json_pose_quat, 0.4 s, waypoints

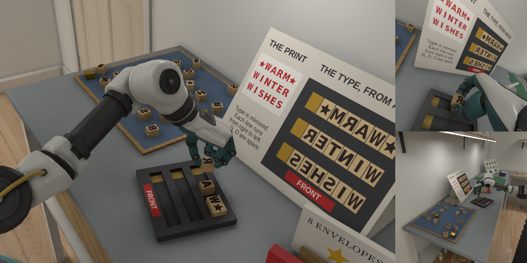R 478 -526 79, 0 1 -100, 73 -69 0, 22, tips 15 28 124, 23 66 125, 6 66 125, -10 43 56, -22 42 51. Base. Camera -48 -895 635, 64 48 -60, 64 -77 6
{"arm": {"position": [0.478, -0.526, 0.079], "rotation": [0.002, -0.918, -0.396, -0.002], "gripper": 0.022, "thumb": [0.015, 0.028, 0.124], "index": [0.023, 0.066, 0.125], "middle": [0.006, 0.066, 0.125], "ring": [-0.010, 0.043, 0.056], "little": [-0.022, 0.042, 0.051]}, "base": [0.000, 0.000, 0.000]}

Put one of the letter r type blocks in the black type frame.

{"arm": {"position": [0.476, -0.519, 0.065], "rotation": [-0.050, -0.878, -0.476, -0.027], "gripper": 0.008, "thumb": [0.017, 0.042, 0.121], "index": [0.023, 0.058, 0.124], "middle": [0.006, 0.060, 0.123], "little": [-0.021, 0.041, 0.051]}}
